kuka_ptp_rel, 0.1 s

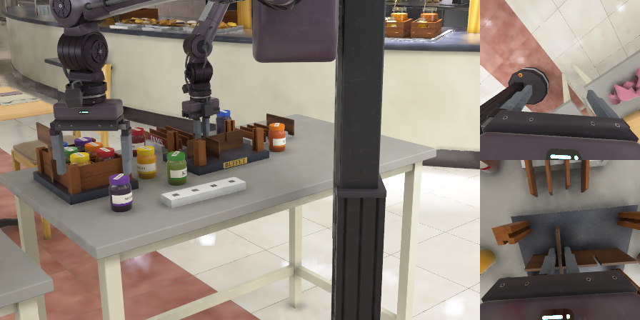R joints -64 116 8 106 -31 -3 -10, 330 -418 72, 0 0 -100, -74 -68 0, 18. L joints 120 80 -130 107 -79 2 -156, 401 422 244, 0 0 -100, 100 -2 0, 110. Torso joints 901. Base. Camera 45 1484 586, 8 -95 -29, -100 -8 -2

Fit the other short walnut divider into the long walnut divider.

R: PTP_REL {A1 7.34, A2 -1.99, A3 -3.83, A4 2.33, A5 -3.21, A6 0.27, A7 -1.08}
L: PTP_REL {A1 0.03, A2 0.07, A3 0.01, A4 0.08, A5 -0.04, A6 -0.04, A7 0.01}
